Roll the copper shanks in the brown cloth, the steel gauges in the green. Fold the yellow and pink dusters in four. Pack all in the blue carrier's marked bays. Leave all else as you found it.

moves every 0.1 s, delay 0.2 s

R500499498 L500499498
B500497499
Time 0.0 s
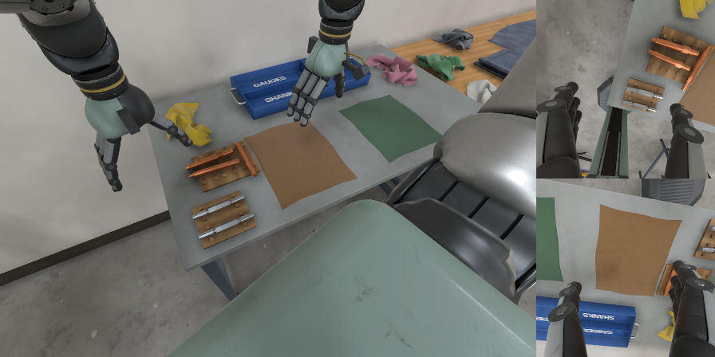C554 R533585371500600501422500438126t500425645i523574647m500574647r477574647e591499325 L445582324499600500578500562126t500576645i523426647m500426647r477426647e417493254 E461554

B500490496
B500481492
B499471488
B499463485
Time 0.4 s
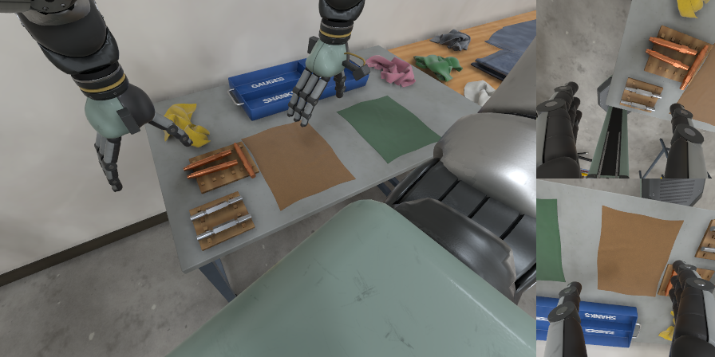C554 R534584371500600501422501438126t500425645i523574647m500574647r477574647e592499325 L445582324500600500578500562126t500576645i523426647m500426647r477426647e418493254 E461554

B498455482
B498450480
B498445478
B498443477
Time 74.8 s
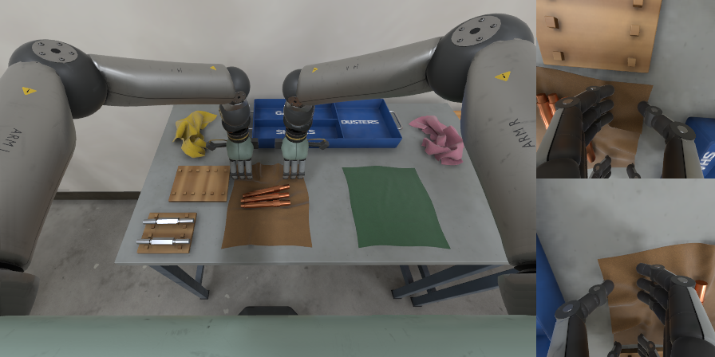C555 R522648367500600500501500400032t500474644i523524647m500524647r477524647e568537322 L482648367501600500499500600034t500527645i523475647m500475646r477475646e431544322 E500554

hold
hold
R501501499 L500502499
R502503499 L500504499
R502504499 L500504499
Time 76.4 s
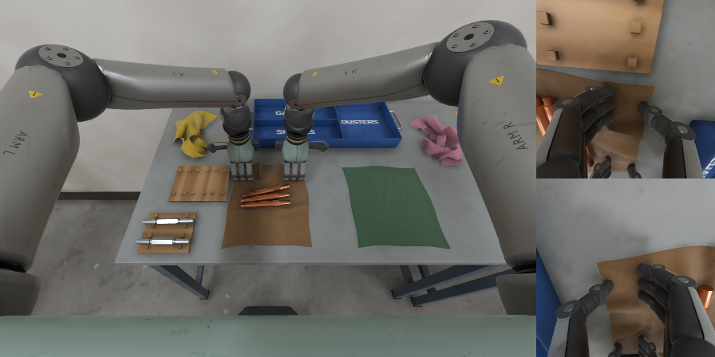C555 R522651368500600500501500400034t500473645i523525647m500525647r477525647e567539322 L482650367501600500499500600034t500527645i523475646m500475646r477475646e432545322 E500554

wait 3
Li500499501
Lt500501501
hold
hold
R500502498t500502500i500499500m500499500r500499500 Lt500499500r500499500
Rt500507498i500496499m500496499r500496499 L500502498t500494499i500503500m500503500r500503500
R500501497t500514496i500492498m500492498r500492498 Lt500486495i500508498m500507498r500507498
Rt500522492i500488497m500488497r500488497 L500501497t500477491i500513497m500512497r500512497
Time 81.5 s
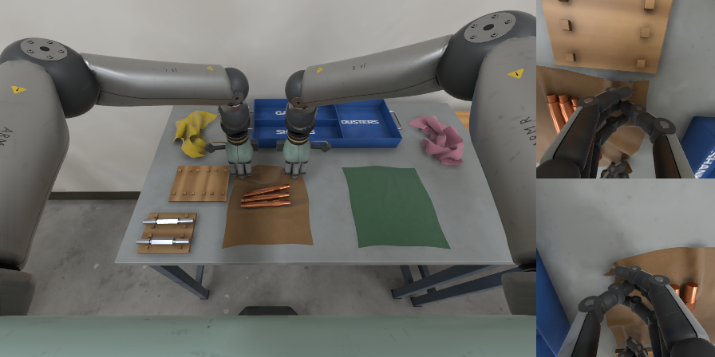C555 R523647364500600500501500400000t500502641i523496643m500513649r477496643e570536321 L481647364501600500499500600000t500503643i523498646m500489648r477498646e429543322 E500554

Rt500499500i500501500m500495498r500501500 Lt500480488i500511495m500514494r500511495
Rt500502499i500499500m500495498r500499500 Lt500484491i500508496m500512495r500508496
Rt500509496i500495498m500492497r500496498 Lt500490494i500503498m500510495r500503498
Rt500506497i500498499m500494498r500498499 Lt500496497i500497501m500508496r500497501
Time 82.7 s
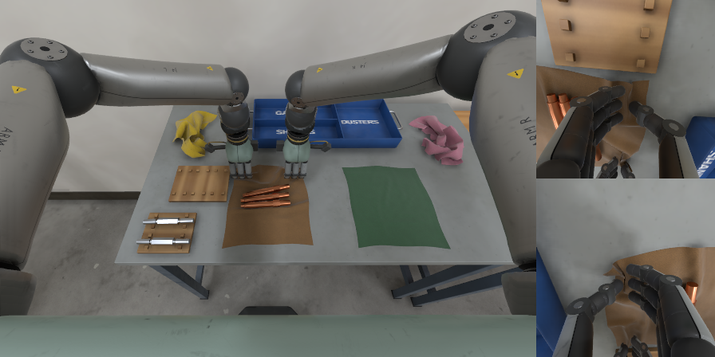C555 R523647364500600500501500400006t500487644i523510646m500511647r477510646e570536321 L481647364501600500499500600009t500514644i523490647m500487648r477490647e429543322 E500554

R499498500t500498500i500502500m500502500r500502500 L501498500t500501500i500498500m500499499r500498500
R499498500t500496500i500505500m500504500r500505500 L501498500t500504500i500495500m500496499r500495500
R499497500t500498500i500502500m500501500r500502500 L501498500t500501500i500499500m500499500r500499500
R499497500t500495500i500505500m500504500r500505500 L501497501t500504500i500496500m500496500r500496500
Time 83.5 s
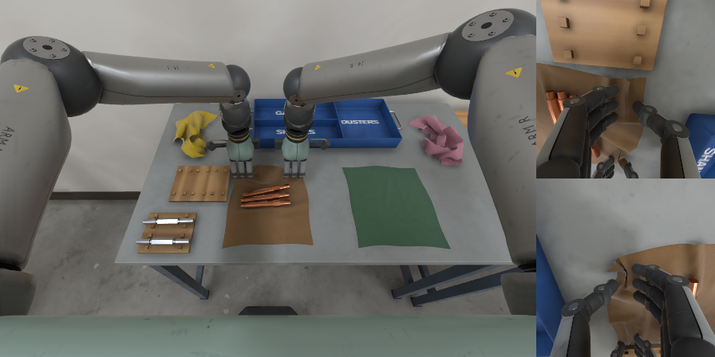C555 R522646365500600500501500400020t500480644i523518646m500518647r477518646e569536321 L482646365501600500499500600019t500519645i523483647m500482647r477483647e430543322 E500554

Rt500498500i500501500m500501500r500501500 L501498500t500501500i500499500m500499500r500499500
R499498499t500495500i500504500m500504500r500504500 L501498500t500504500i500496500m500496500r500496500
R499498499t500498500i500502500m500501500r500502500 L501498500t500501500i500499500m500499500r500499500
R499498500t500496500i500505500m500505500r500505500 Lt500504500i500496500m500496500r500496500
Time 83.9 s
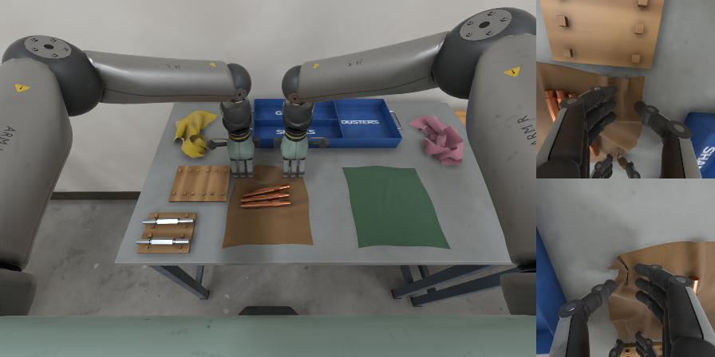C555 R521645366500600500501500400027t500477644i523521646m500522647r477521647e569535321 L483645366501600500499500600025t500522645i523480647m500479647r477480647e431543322 E500554

Rt500493500i500507500m500507500r500507500 L501499499t500507500i500494500m500494500r500494500
Rt500493500i500507500m500507500r500507500 Lt500509500i500491500m500492500r500491500
Rm500505500
hold
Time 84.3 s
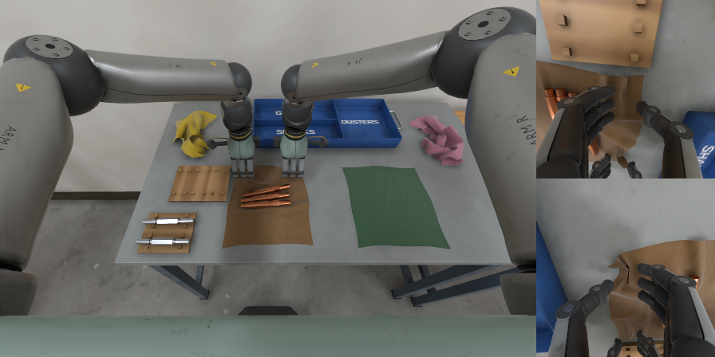C555 R520645366500600500501500400036t500473645i523526646m500526647r477526647e568535321 L483645366501600500499500600032t500525645i523476647m500476647r477476647e431543322 E500554

hold
hold
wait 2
R499500498t500502500i500498500m500498500r500498500 L499501497i500501500r500501500
R498502497499500500500t500504500m500497500r500497500 L499502496499500500500t500499500i500502500m500501500r500502500
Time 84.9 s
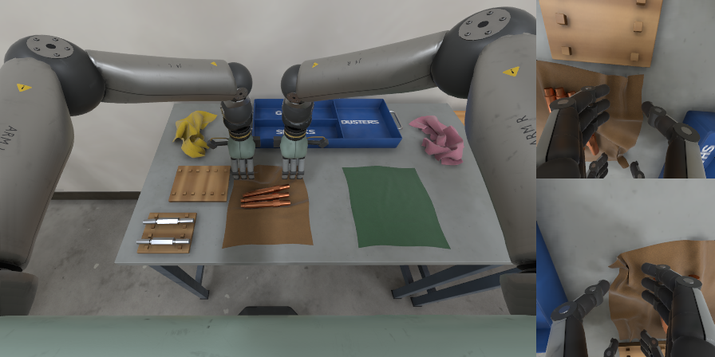C555 R520645366500600500501500400045t500468645i523531646m500531647r477531647e568535321 L483645366501600500499500600045t500532645i523469647m500470647r477469647e431543322 E500554

R496505497498500500500t500501500i500499500m500498500r500499500 L499504495498500500500t500497499m500503499r500502499
R496506497498501500500t500503500i500496500m500496500r500496500 L500506494498500501500t500499500m500501500r500502500
R497506497t500503500i500498500m500498500r500498500 L500507495t500499500r500501500
R499506498499500500500t500512498i500494499m500494499r500494499 L500506497499500500500
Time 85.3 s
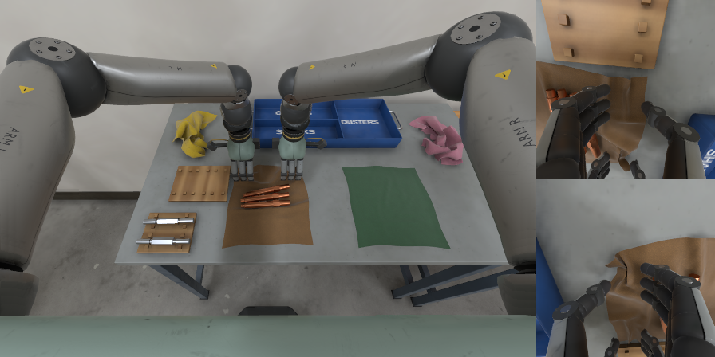C555 R519647366500600498501498400041t500470645i523529646m500529647r477529647e567536322 L483647365501600498499502600042t500531645i523470647m500471647r477471647e431543322 E500554

R500507498t500502500i500498500m500498500r500498500 L499505498
R500506499t500505499i500497499m500496499r500496499 L499504498
Rt500497501i500500501m500501500r500500501 L500502499
hold
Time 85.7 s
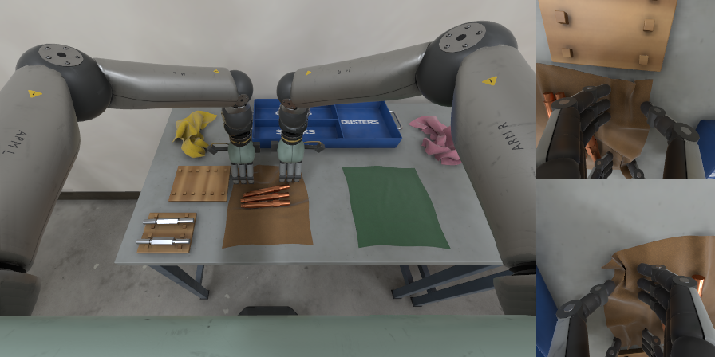C555 R519650365500600496500496400031t500476644i523525646m500524646r477525646e565539322 L483649364500600497499503600043t500531645i523471647m500471647r477471647e432545322 E500554

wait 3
R500500499 L500500498
R500501498 L500501498
R500502498 Lt500500501
R500502498 L500501499
L500502499
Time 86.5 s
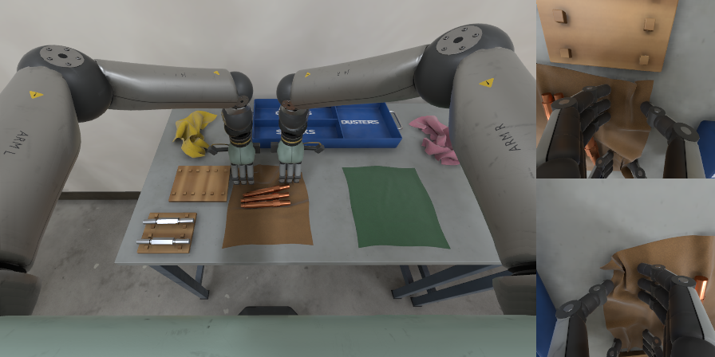C555 R519651365500600497500497400034t500473645i523525647m500525646r477525647e565540322 L483650364500600497499503600042t500531645i523471647m500471647r477471647e432546322 E500554

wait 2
Ri500499499r500498499 L500502498t500499500m500501500
R500502498t500505499i500496499m500498500r500496499 L500502497t500494499i500503499m500504499r500503499
R500502497t500513496i500492498m500494499r500492498 Lt500485496i500508498m500508498r500508498
R500502496t500522492i500488497m500489497r500488497 L500501497t500476492i500513497m500513497r500513497
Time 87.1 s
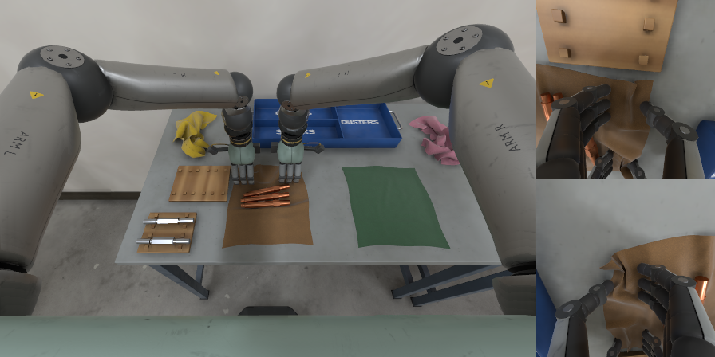C555 R519651366500600497500497400034t500474645i523524647m500525646r477524647e565540323 L483650364500600498499502600041t500530645i523471647m500471647r477471647e432546323 E500554

Rt500529487i500484495m500484495r500484495 L499501496t500470486i500517495m500517495r500517495
R500500497t500522490i500487496m500487496r500487496 Lt500477490i500514496m500515496r500514496
R500500497t500513495i500491498m500490498r500490497 L500500497t500487495i500511498m500511498r500510498
R500500497t500504500i500496500m500493499r500496500 Lt500498502i500505501m500506500r500505501
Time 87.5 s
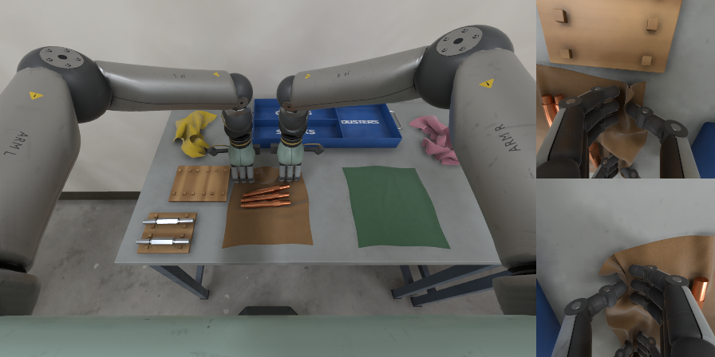C555 R519651365500600497500497400000t500496637i523511643m500513643r477510643e565540322 L483651363500600497499503600001t500505636i523486643m500486643r477486643e432546322 E500554

R501501497t500500502i500499501m500493499r500499501 L500501497t500500503r500502502
R501502497t500498503i500501502m500494499r500501502 L500502497t500502504i500499502m500505500r500500502
R501502497 L500503497i500500501m500506499r500500501
Rm500495499 Lt500503503i500500501m500505499
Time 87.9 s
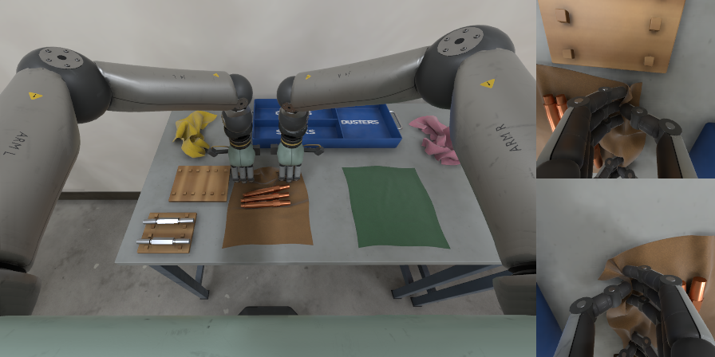C555 R519651364500600497500497400000t500499637i523505642m500513645r477505642e566540322 L483651363500600497499503600000t500501637i523492643m500487645r477492643e431546322 E500554

R500502497t500503500i500497500m500492498r500497500 L500503497t500498501i500503500m500507498r500503500
hold
R501502497t500511494i500493497m500487495r500493497 L500502496t500490496i500507498m500512496r500507498
R501502497t500516491i500491496m500484494r500491496 Lt500484491i500510496m500517494r500510496
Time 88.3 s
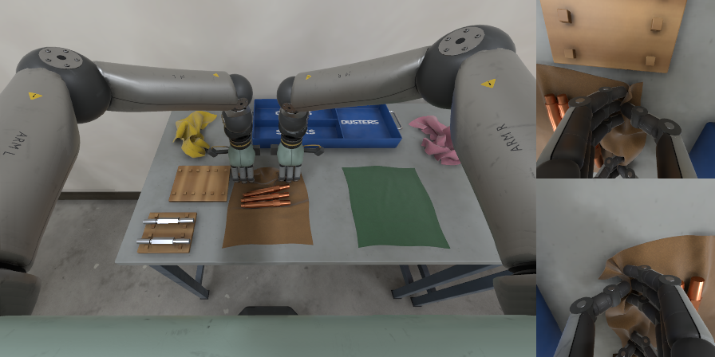C555 R518651364500600496500496400000t500498638i523505644m500513645r477504643e566540323 L483651363500600497499503600000t500502638i523493644m500488645r477493644e431546323 E500554

R501502497t500517490i500492496m500483493r500492496 Lt500483490i500510496m500518493r500510496
L500502497t500483490m500519493
Rt500516490i500497499m500481493r500497499 Lt500484490i500504498m500521492
Lt500484490i500503499r500503499
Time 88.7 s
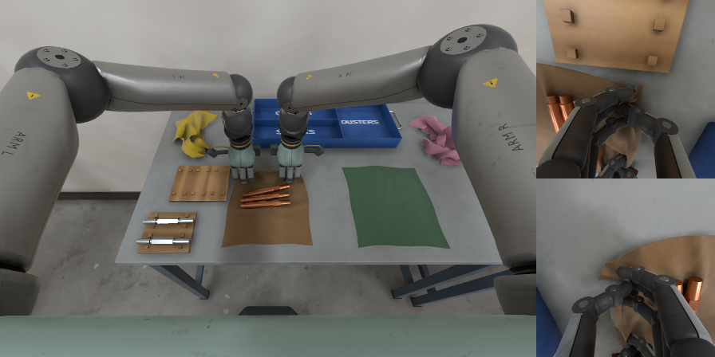C555 R518651363500600496500496400000t500500638i523497640m500514646r477496640e566540323 L483650362500600497499503600000t500499638i523502641m500486646r477502641e431546323 E500554

Rm500480493 Lm500523492r500503499
Rt500515490i500498500r500497499 Lm500524491
Rm500479492 Li500502500r500504499
Rt500514491m500478492 L499503499t500486490r500504498
